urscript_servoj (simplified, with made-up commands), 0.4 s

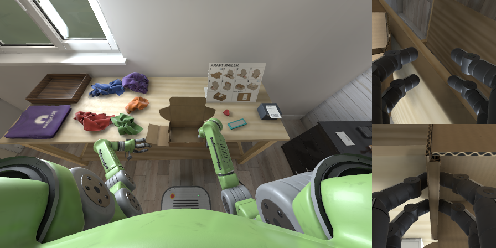R joints -12 -23 40 88 28 -103 -47, 481 -127 855, 34 0 -94, -1 100 0, 2, tips 18 -9 145, 18 10 146, -18 9 145, -18 -9 145. L joints 42 -6 34 47 93 -126 -72, 425 261 799, 25 -78 -58, -18 55 -82, 36, tips 19 26 147, 18 -26 147, -18 -26 147, -18 26 147. Torso joints 767. Base. Head 0 58. Camera 100 0 1599, 53 0 -85, -1 -100 0
right: servoj([-0.2173, -0.3998, 0.6926, 1.5388, 0.4876, -1.7960, -0.8122])
right: rq_move(250)
right: set_thumb([0.018, -0.009, 0.145])
right: set_index([0.018, 0.010, 0.146])
right: set_middle([-0.018, 0.009, 0.145])
right: set_ring([-0.018, -0.009, 0.145])
left: servoj([0.7416, -0.1005, 0.6012, 0.8193, 1.6274, -2.1930, -1.2580])
left: rq_move(182)
left: set_thumb([0.019, 0.026, 0.147])
left: set_index([0.018, -0.026, 0.147])
left: set_middle([-0.018, -0.026, 0.147])
left: set_ring([-0.018, 0.026, 0.147])
set_torso([0.767])
set_base([0.000, 0.000, 0.0000])
set_head([-0.0082, 1.0123])

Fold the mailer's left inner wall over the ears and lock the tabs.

right: servoj([-0.2181, -0.3992, 0.6849, 1.5349, 0.4824, -1.7852, -0.8189])
right: rq_move(255)
right: set_thumb([0.018, 0.021, 0.127])
right: set_index([0.018, -0.033, 0.114])
right: set_middle([-0.018, -0.032, 0.114])
right: set_ring([-0.018, 0.032, 0.114])
left: servoj([0.6370, -0.1794, 0.7864, 0.8982, 1.6299, -2.3192, -1.0542])
left: rq_move(163)
left: set_thumb([0.019, 0.031, 0.147])
left: set_index([0.018, -0.031, 0.147])
left: set_middle([-0.018, -0.033, 0.146])
left: set_ring([-0.018, 0.031, 0.147])
set_base([0.000, 0.000, 0.0003])
